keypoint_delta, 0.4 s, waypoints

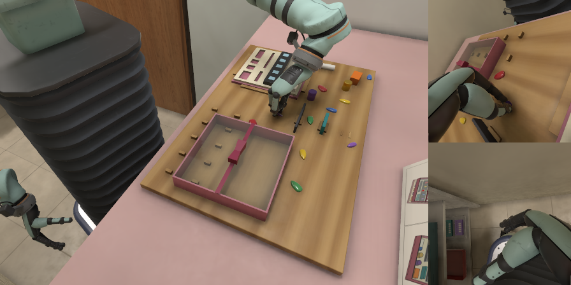R -427 704 311, 88 47 -3, -44 80 -41, 81, tips 13 -10 103, 18 89 104, 3 90 105. L 141 426 487, 2 100 0, 77 -1 63, 0, tips 13 -32 105, 13 -48 106, 5 -37 62. Base. Camera 1255, -2 74 67, 100 2 0

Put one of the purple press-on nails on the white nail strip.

R500500500t500500500i500500500m500500500 L500503501501500500501500500t500493498i501509497m500500497 B500500500
